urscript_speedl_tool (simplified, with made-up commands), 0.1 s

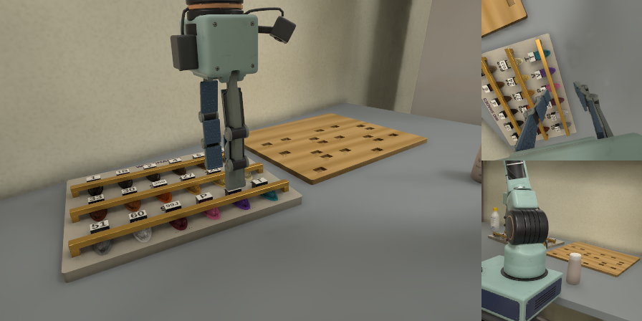R -30 166 373, -1 100 0, 46 1 -89, 60. Base. Camera 275, -1 40 92, 100 4 0

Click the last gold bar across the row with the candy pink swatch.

speedl(in_tool([0.016, 0.016, -0.002, -0.03, 0.02, 0.00]), a=5)
rq_move(138)
set_base([0.000, 0.000, 0.00])
